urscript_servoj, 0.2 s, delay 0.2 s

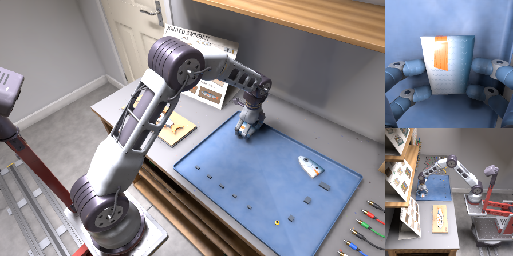R joints 7 41 90 4 49 -10, 924 -65 5, 0 5 -100, 100 0 0, 52, tips 18 -34 133, 18 34 133, -18 30 131, -18 -30 131. Torso joints 303. Base. Camera 290 -466 806, 44 54 -72, 70 -71 -9
servoj([0.1267, 0.7216, 1.5770, 0.0665, 0.8554, -0.1734])
rq_move(149)
set_thumb([0.018, -0.034, 0.133])
set_index([0.018, 0.034, 0.133])
set_middle([-0.018, 0.030, 0.131])
set_ring([-0.018, -0.030, 0.131])
set_torso([0.303])
set_base([0.000, 0.000, 0.0000])

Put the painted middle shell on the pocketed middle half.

servoj([0.1264, 0.7210, 1.5770, 0.0656, 0.8561, -0.1727])
rq_move(187)
set_thumb([0.018, -0.024, 0.130])
set_index([0.018, 0.019, 0.127])
set_middle([-0.018, 0.018, 0.126])
set_ring([-0.018, -0.017, 0.126])
set_base([0.000, 0.000, -0.0001])
